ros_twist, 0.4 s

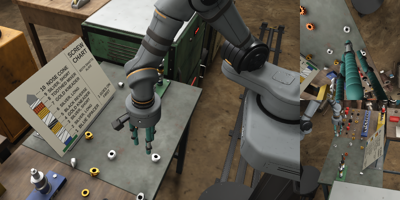R 440 147 153, -1 -1 -100, -99 -11 1, 47. Base. Camera 265 612 841, 23 -67 -70, -95 -32 -1

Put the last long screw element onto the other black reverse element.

twist: {linear: {x: -0.039, y: 0.209, z: -0.106}, angular: {x: -0.01, y: 0.01, z: -0.15}}
gripper: {position: 0.047}
cmd_vel: {linear: {x: 0.000, y: 0.000}, angular: {z: 0.000}}
